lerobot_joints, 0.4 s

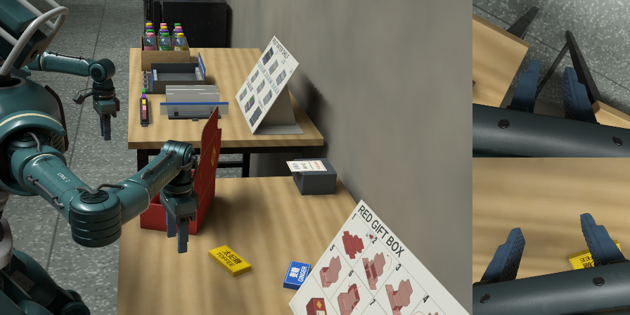R joints 92 82 -91 127 91 -91 46, 337 -335 925, -1 -1 -100, 0 100 -1, 63. L joints 101 81 -100 127 92 -89 46, 341 328 930, 1 -1 -100, 0 100 -1, 26. Torso joints 354. Base. Camera -86 -1496 1682, 40 82 -41, 91 -42 4
{"right_j1.pos": 92.3, "right_j2.pos": 81.6, "right_j3.pos": -91.5, "right_j4.pos": 127.2, "right_j5.pos": 90.7, "right_j6.pos": -91.2, "right_j7.pos": 45.8, "right_grip.pos": 57, "left_j1.pos": 100.6, "left_j2.pos": 81.1, "left_j3.pos": -99.6, "left_j4.pos": 127.3, "left_j5.pos": 91.9, "left_j6.pos": -89.2, "left_j7.pos": 46.2, "left_grip.pos": 23, "t1.pos": 354.2, "forward.pos": 0.0, "left.pos": 0.0, "turn_left.pos": 0.0}

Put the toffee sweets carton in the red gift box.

{"right_j1.pos": 92.3, "right_j2.pos": 81.5, "right_j3.pos": -91.5, "right_j4.pos": 127.2, "right_j5.pos": 90.7, "right_j6.pos": -91.2, "right_j7.pos": 45.9, "right_grip.pos": 57, "left_j1.pos": 100.6, "left_j2.pos": 81.1, "left_j3.pos": -99.7, "left_j4.pos": 127.2, "left_j5.pos": 91.9, "left_j6.pos": -89.2, "left_j7.pos": 46.0, "left_grip.pos": 23, "t1.pos": 354.2, "forward.pos": 6.5, "left.pos": -29.5, "turn_left.pos": 3.1}
